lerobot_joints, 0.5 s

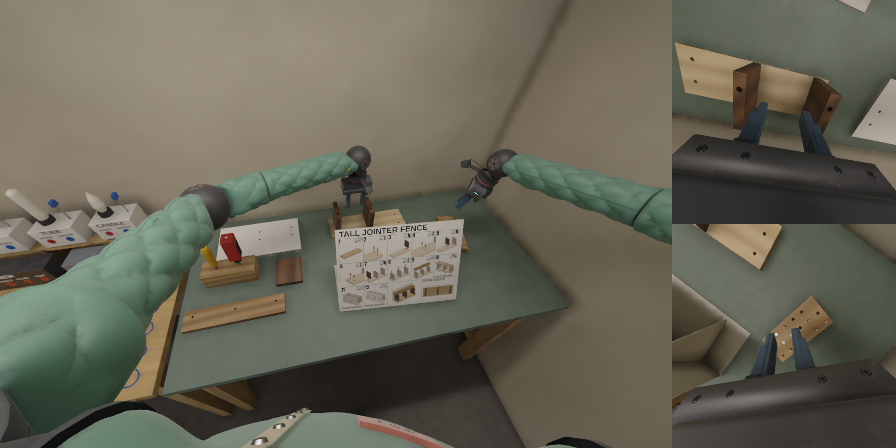R joints 72 54 -89 80 92 -61 -38, 884 -425 200, 13 26 -96, 87 -49 -1, 22. L joints 65 16 -79 70 -114 85 -112, 896 -26 165, 1 0 -100, -26 97 0, 45. Torso joints 902. Base. Camera 146 -1 859, 67 5 -74, 7 -100 0
{"right_j1.pos": 71.7, "right_j2.pos": 54.3, "right_j3.pos": -88.6, "right_j4.pos": 80.3, "right_j5.pos": 92.3, "right_j6.pos": -61.1, "right_j7.pos": -37.6, "right_grip.pos": 20, "left_j1.pos": 65.4, "left_j2.pos": 15.8, "left_j3.pos": -79.1, "left_j4.pos": 70.0, "left_j5.pos": -114.3, "left_j6.pos": 84.6, "left_j7.pos": -112.1, "left_grip.pos": 41, "t1.pos": 901.6, "forward.pos": 0.0, "left.pos": 0.0, "turn_left.pos": 0.0}

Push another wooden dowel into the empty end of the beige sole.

{"right_j1.pos": 70.9, "right_j2.pos": 42.5, "right_j3.pos": -95.5, "right_j4.pos": 58.6, "right_j5.pos": 87.3, "right_j6.pos": -66.5, "right_j7.pos": -43.0, "right_grip.pos": 20, "left_j1.pos": 62.5, "left_j2.pos": 30.2, "left_j3.pos": -78.6, "left_j4.pos": 86.1, "left_j5.pos": -113.7, "left_j6.pos": 85.0, "left_j7.pos": -110.7, "left_grip.pos": 41, "t1.pos": 901.7, "forward.pos": 0.1, "left.pos": -0.1, "turn_left.pos": 0.0}
